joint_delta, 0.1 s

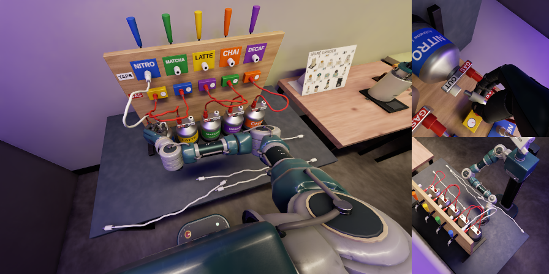R joints 51 25 -86 114 -19 -69 -12, 545 66 238, 93 -30 -20, 26 94 -21, 11, tips 15 35 124, 24 61 125, 7 61 125, -10 43 56, -22 42 51. Torso joints 731. Base. Head -16 56. Camera 122 -22 720, 53 -15 -83, -28 -96 0

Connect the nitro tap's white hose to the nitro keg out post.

R488539505481386611594489t504529487i498485494m499485493r500500500l501499501 B500500500
